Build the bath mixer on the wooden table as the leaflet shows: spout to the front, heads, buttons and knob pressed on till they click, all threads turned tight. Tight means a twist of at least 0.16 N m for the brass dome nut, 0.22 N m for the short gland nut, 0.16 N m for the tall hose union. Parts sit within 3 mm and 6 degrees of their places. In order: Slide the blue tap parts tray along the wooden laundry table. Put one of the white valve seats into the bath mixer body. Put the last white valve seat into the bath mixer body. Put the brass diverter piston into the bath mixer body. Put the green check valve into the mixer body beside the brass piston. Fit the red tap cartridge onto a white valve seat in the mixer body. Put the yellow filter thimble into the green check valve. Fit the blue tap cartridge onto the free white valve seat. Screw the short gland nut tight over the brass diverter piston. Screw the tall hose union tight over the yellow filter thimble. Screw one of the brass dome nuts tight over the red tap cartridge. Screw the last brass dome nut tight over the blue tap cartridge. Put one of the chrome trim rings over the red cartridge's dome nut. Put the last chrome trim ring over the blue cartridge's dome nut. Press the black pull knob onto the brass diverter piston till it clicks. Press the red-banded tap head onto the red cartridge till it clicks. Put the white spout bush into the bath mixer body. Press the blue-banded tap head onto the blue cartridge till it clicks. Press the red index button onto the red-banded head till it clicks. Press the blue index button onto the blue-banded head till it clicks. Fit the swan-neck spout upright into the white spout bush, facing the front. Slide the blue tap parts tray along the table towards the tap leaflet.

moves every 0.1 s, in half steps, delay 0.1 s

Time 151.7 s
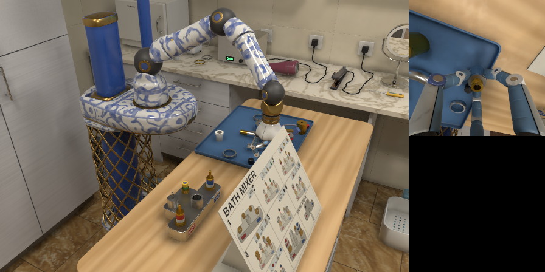C531 R552687527500600500437500422027t500478645i520511646m482510645e514582586

R439450462502474499500t500518491i476486485m523487486
R429460457500466500500t500520490i474485483m525486484
R425466455500464500500
R425470455500464500500i474485484
R425472455501464502500
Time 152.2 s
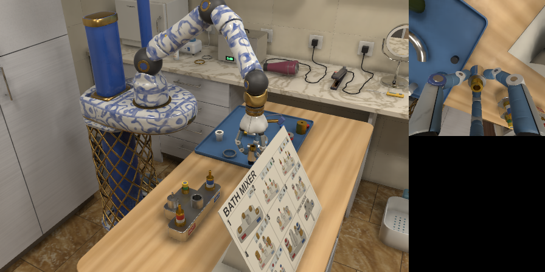C531 R536675517501600500457500410027t500478645i519511645m482510645e505571581

R425474455501464502500
R425474455500464500500
R425474455498464501500
R424474453498464501500
R427474454500464500500
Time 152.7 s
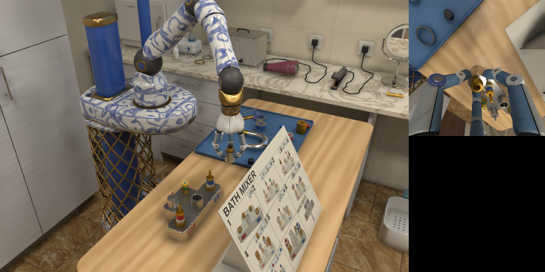C531 R516668505500600500490500401027t500478645i519511645m482510645e494564572

R425474455500464500500
R424474453500464500500
R425478455500464500500
R424490453500464500500
R424504453500464500500
